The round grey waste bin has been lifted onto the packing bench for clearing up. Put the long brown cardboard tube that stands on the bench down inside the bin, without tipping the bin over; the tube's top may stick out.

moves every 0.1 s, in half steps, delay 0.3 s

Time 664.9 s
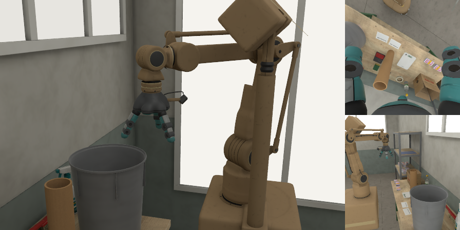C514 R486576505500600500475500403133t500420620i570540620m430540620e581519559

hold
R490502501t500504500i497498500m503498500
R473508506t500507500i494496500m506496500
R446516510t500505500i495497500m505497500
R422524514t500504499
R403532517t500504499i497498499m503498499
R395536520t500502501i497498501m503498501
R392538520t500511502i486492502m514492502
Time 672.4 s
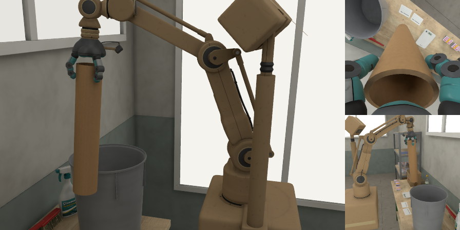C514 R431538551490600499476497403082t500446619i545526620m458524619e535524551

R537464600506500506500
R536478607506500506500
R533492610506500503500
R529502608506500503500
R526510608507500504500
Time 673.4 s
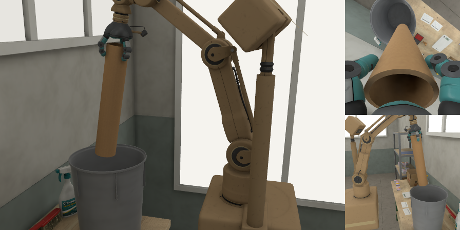C514 R447527603483598506475502403082t500446619i545526620m458524619e541523562

R505504520i480487494m520487492
R503498506i480487494m520487492
Ri480487494m520487492
Ri480487494m520487492
R501496499501500501500i480487494m520487492
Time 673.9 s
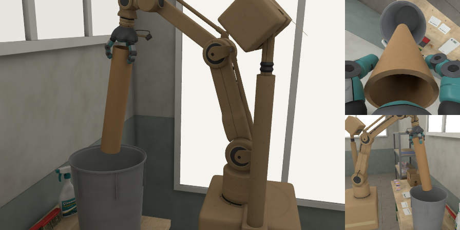C514 R449530616482598509475505403082t500446619i545526619m458524619e543523565

Ri480487494m520487492
R501506499i480487494m520487492
R501522499i480487494m520487492
R496544501i480487494m520487492
R491568505500500497500i480487494m520487492
R481586509499500496500i480487494m520487492
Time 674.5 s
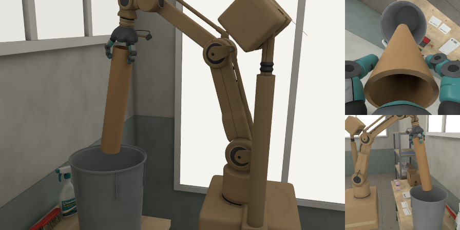C514 R449531616482598510475505403082t500446619i545526619m458524619e544522564

R473596515496500493500i480487494m520487492
R466598519495500491500i480487494m520487492
R461598523495500491500i480487494m520487492
R460596524496500490500i480487494m520487492
R461594523495500489500i480487494m520487492
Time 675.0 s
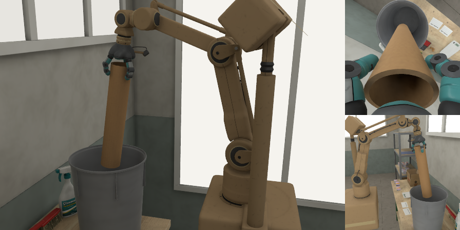C514 R446550618485599508475504403082t500446619i545526620m458524619e546521563

R461594520495500489500i480486494m520487492
R466596519495500491500i480486494m520487492
R471600516496500493500i480486494m520487492
R478600512497500494500i480486494m520487492
R486602508499500496500i480486494m520487492
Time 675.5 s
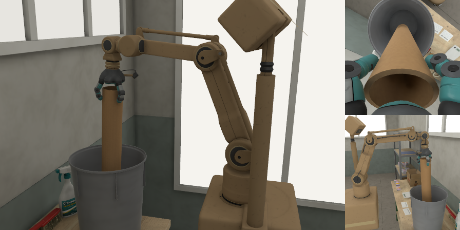C514 R435577624495600503476502403081t500446619i545526619m458524619e534527570

R493602504i480486494m520487492
R499604501i480486494m520487492
R501600499i480486494m520487492
R501590499i480486494m520487492
R501578499i480486494m519487492
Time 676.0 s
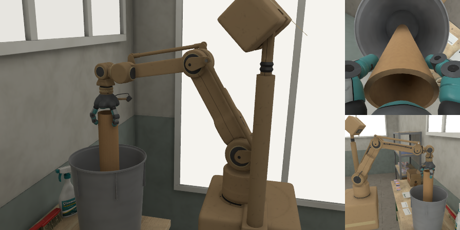C514 R430605627500600500476500403081t500446619i545526620m458524619e524533575

R501562499i480486494m519487492
R503546500i480486494m519487492
R503530500i480486494m519487492
R503518500i480486494m519487493
R501508499i480486494m519487492
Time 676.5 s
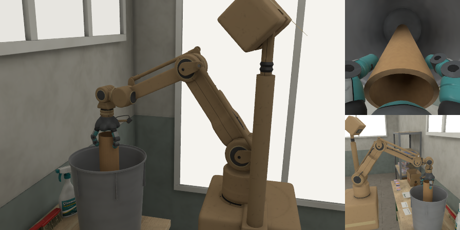C514 R429628627499600500476500403081t500446619i545526620m458524619e519538578

Ri480486494m519487492
Ri480486494m519487492
Ri480486494m519487493
Ri480486494m519487493
R501500499499500499500t500509499i490493498m510493497
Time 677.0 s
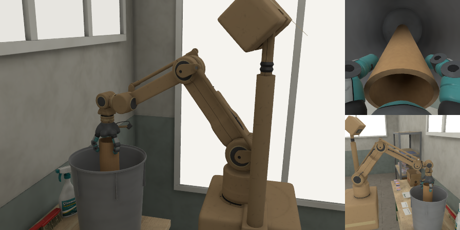C514 R430634627499600501476500403081t500446619i545526620m459524619e517539579

R501498499t500500499i499500500m501500500
R500496500t500499500i501500500m499500500
R500496500
R501492501t500500501
R503486500t500499500i501500500m499500500
R501474499t500496500i504502500m496502500
R501462499t500492500i508505500m489507500
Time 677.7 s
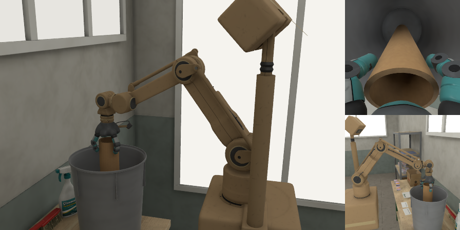C514 R430633627500600500476500403086t500444619i547527620m457525619e517539579

R501444499t500487500i510506500m486508500
R501428499t500486499i510506500m487508500
R507410496t500488500i510506500m489507500
R513396493t500490500i510506500m490506500
R526396486t500492501i510506500m490506500
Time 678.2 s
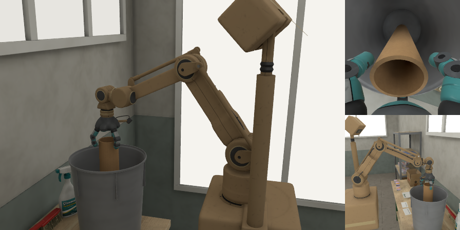C514 R430625627500600500476500403101t500437620i552530620m449529620e519537578

R540410478t500495500i508505499m491505499
R547434474t500497500
R543458478m498501500
R529480487i501501500
R513492493
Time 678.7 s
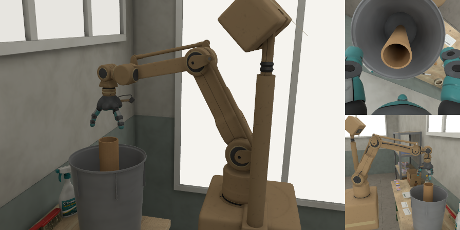C514 R434601624500600500476500403133t500420620i567539620m433539620e529530573

hold
hold
R500500500
hold
hold
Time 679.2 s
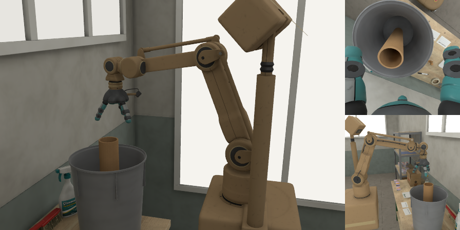C514 R441595621500600500476500403133t500419620i570540619m430540620e535526569

R500502500
hold
R500500500
hold
hold
hold
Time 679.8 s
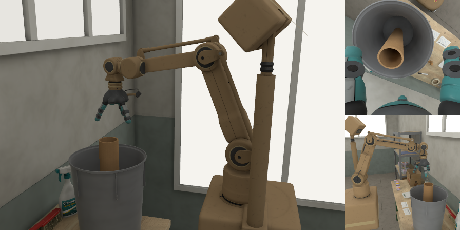C514 R441596621500600500476500403133t500419620i570540619m431540620e535526569

hold
hold
hold
hold
hold
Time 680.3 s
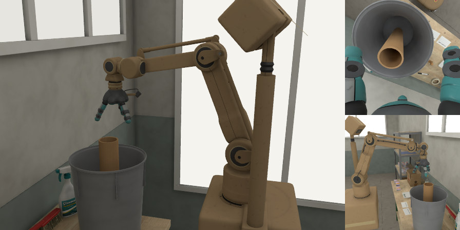C514 R441596621500600500476500403133t500419620i570540619m431540620e535526569

hold
